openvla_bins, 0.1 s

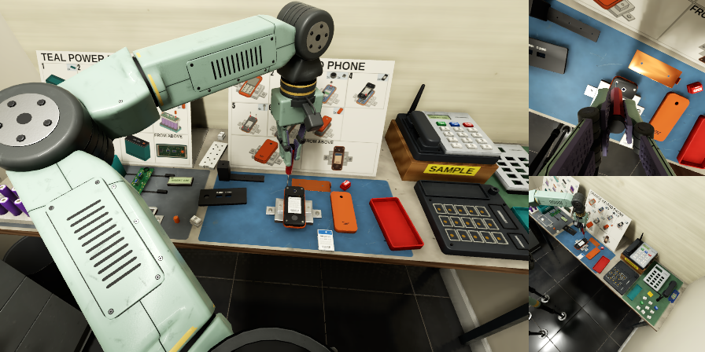R 59 -51 571, 0 70 71, 94 -23 23, 13. Base. Head 4 45. Camera 1320, 0 -70 -71

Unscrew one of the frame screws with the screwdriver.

128 128 128 128 128 128 0 128 128 128 128 128
